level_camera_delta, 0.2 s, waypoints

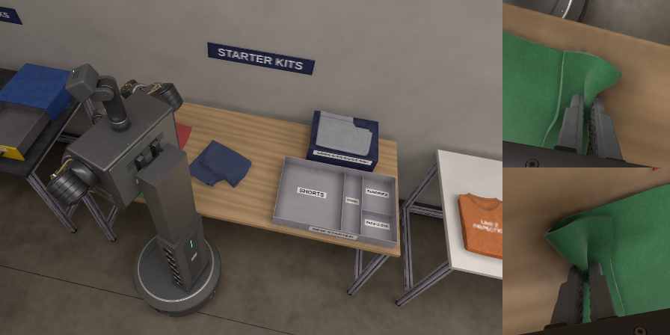R -679 1664 1253, 9 100 -2, 98 -9 -20, 8. L -718 1663 1090, 9 100 -2, -98 10 20, 8. Base. Camera 1681, 4 81 58, 100 -5 0

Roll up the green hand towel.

R501502501500500500496 L500502499500500500497 B500500500
